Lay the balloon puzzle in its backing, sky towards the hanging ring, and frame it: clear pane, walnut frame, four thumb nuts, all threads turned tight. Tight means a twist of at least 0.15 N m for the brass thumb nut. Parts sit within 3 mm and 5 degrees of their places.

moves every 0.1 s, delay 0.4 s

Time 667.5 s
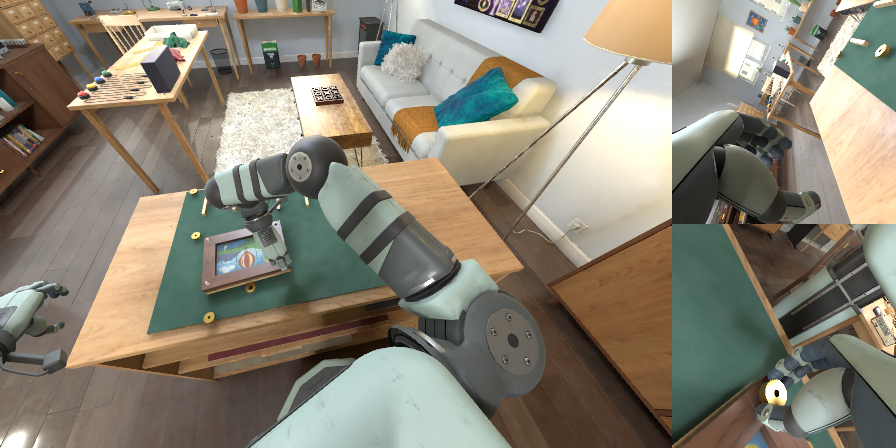C552 R464632325500600500553500415022t511521604i520555606m505556606r492534549e494551318 L368608284469591528528537411047t512490604i517431605m503431605r489431602e395530192 E466552

Ri500508500r500499504
Rm500505500r500500504
Rr500500503
Rt501500500m500499500
hold
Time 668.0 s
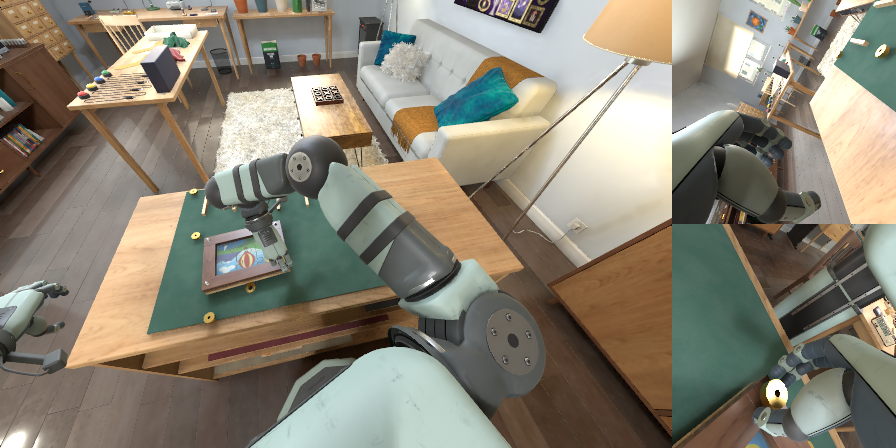C552 R464633325500600500553500415034t512516604i520562606m505563606r492534551e494551318 L368608284469591528528537411047t512490604i517431605m503431605r489431602e395530192 E466552

Rr500500501
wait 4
R502500498
hold
hold
hold
R502496499500478500500
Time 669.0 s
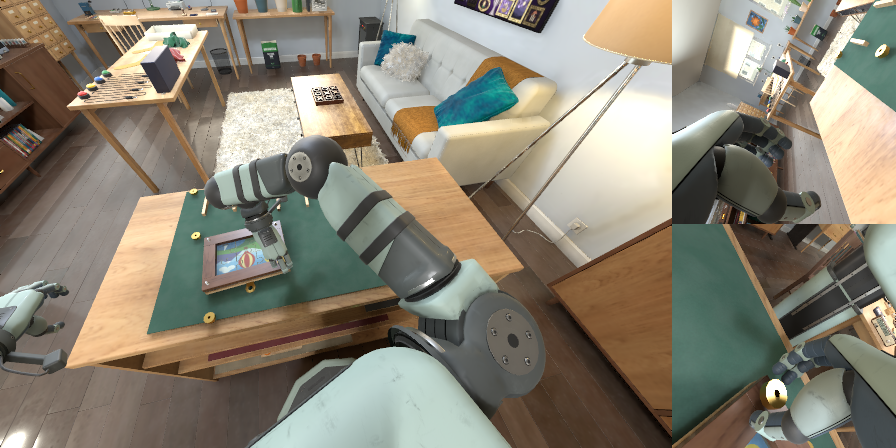C552 R464633325500600500553500415039t513514604i520565606m505565606r492534555e494551318 L368608284469591528528537411047t512490604i517431605m503431605r489431602e395530191 E466552

R502491499500456500500
R500489498501451499500
R501493499500469499500
hold
R503501502500499501500
